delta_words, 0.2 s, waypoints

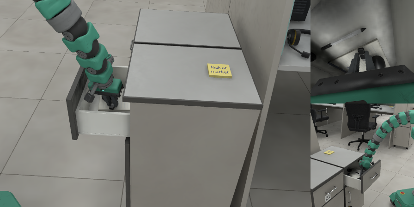R -127 726 936, 18 95 27, -95 10 28, 17. Camera 1263, 3 61 79, 100 -4 0

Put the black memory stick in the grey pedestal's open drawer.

R right 1 down 1 away 1 tipaway 0 open 13
